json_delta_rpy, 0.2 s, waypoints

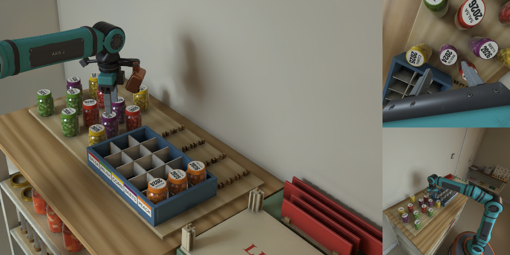R 672 300 144, 0 -1 -100, 46 89 -1, 68. Camera 371 -1114 946, 32 79 -53, 93 -36 3

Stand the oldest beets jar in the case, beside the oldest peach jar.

{"arm": {"position": {"x": -7.1, "y": 15.7, "z": -12.5}, "rotation": {"roll": 0.6, "pitch": -0.3, "yaw": -0.4}}}
